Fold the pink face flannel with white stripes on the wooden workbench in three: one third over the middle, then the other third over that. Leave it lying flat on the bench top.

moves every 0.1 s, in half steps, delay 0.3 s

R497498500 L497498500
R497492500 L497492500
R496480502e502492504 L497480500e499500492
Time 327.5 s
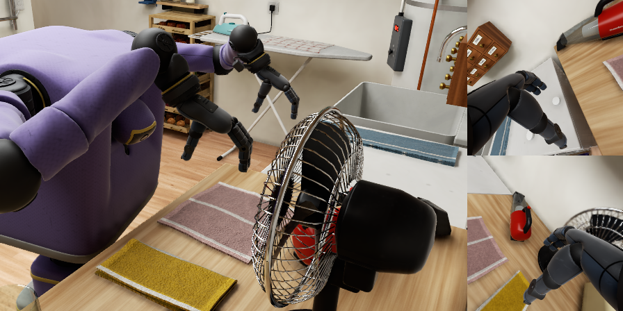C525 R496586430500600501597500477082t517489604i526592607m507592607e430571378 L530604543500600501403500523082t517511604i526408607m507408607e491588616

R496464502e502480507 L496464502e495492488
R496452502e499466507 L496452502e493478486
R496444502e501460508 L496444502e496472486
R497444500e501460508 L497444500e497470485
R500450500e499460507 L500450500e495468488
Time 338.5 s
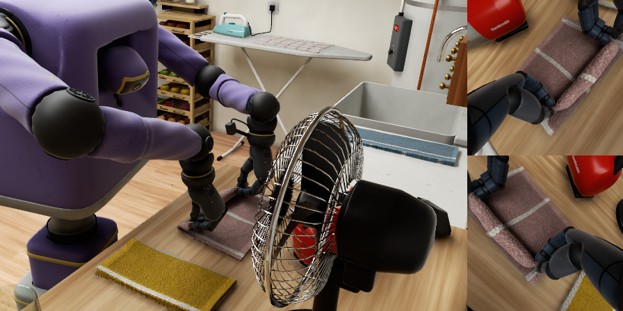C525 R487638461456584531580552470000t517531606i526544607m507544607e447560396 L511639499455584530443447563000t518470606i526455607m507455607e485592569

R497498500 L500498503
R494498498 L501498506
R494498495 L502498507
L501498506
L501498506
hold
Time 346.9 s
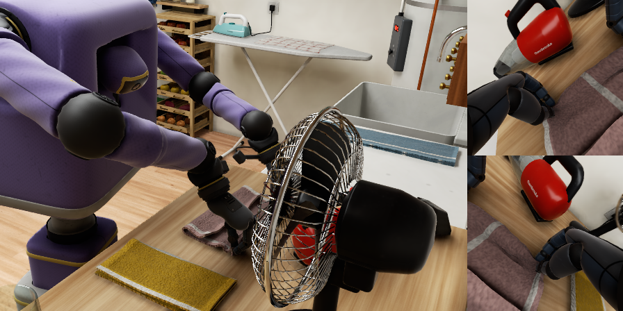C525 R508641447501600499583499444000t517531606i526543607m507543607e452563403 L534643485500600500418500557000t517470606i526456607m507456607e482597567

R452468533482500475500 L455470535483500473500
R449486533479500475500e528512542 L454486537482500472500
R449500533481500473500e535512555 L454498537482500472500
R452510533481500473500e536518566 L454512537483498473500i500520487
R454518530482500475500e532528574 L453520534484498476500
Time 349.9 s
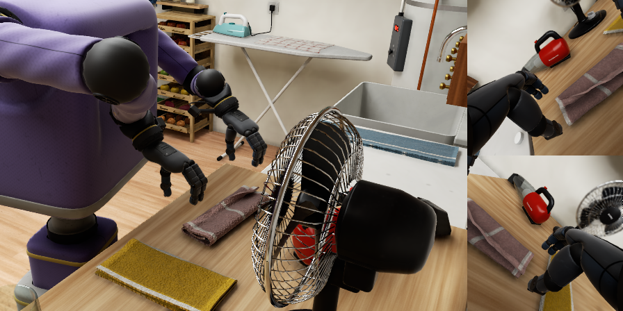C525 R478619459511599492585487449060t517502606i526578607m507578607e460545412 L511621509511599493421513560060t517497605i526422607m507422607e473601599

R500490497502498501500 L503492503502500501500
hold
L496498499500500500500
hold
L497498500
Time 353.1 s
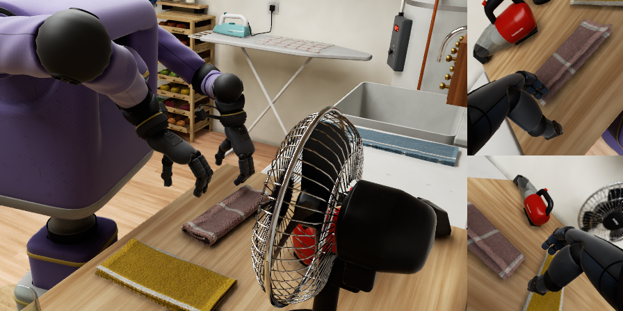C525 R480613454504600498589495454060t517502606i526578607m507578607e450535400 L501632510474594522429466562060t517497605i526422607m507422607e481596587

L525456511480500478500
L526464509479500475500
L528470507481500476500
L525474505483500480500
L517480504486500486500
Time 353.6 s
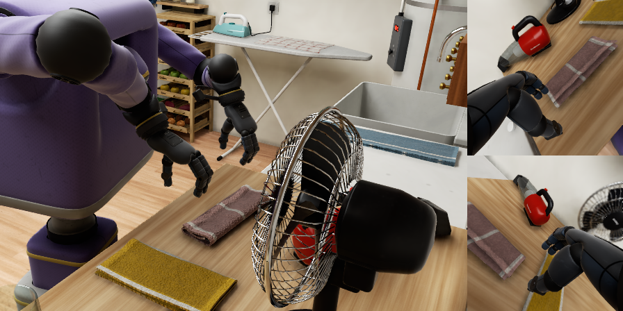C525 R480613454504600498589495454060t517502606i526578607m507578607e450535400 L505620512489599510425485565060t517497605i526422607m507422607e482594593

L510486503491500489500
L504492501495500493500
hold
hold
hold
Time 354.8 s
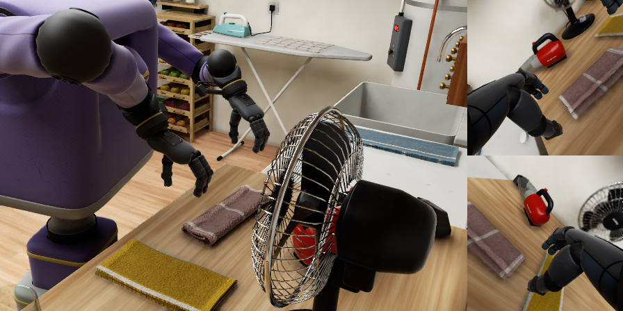C525 R480613455504600498589495454060t517502606i526578607m507578607e450535400 L511615513504600497425505566060t517497605i526422607m507422607e479594601

done
